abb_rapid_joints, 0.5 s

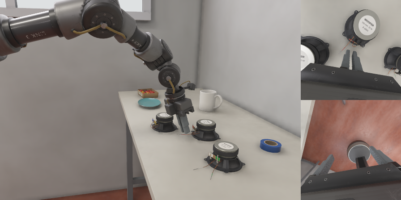R joints 135 -17 -129 74 -46 54 -172, 523 69 1065, 0 0 -100, 0 -100 0, 110. L joints 113 33 127 70 40 17 36, 489 750 873, 23 19 -95, 85 -53 10, 9. Torso joints 668. Camera 790 45 1192, -52 81 -27, 84 54 1
T_ROB_R: MoveAbsJ [134.5,-16.9,-129.3,74.4,-46.1,54.1,-172.0], vmax, fine, tool0;
T_ROB_R: g_MoveTo 110.0;
T_ROB_L: MoveAbsJ [112.7,33.3,127.2,70.2,40.4,16.7,35.9], vmax, fine, tool0;
T_ROB_L: g_MoveTo 8.5;
Set_torso [668.1];

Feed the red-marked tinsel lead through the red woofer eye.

T_ROB_L: MoveAbsJ [116.3,38.5,132.9,65.4,35.6,28.3,92.1], vmax, fine, tool0;
T_ROB_L: g_MoveTo 0.0;
